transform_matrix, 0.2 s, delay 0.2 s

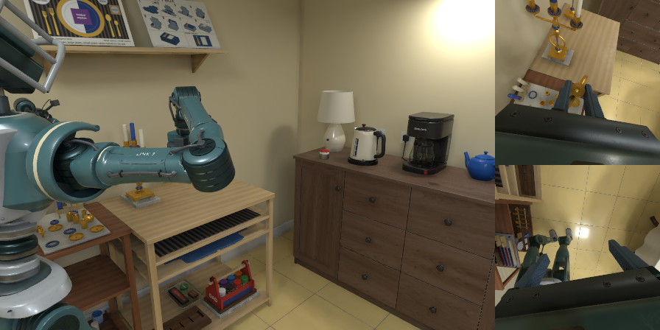R 298 -334 410, 0 0 -100, 0 -100 0, 110. L 459 387 418, 69 -17 -70, -25 -97 -1, 23. Base. Camera -404 -878 696, 85 45 -28, 46 -89 -2
right matrix: 1.000 0.001 0.002 0.298 0.001 -1.000 0.003 -0.334 0.002 -0.003 -1.000 0.410; gripper: 0.110
left matrix: 0.680 -0.248 0.690 0.459 -0.182 -0.969 -0.169 0.387 0.710 -0.011 -0.704 0.418; gripper: 0.023
base: 0.000 0.000 0.000

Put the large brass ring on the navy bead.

right matrix: 1.000 0.001 0.000 0.300 0.001 -1.000 0.004 -0.335 0.000 -0.004 -1.000 0.409
left matrix: 0.680 -0.248 0.690 0.459 -0.182 -0.969 -0.168 0.386 0.710 -0.011 -0.704 0.418; gripper: 0.011
base: 0.071 -0.041 0.021
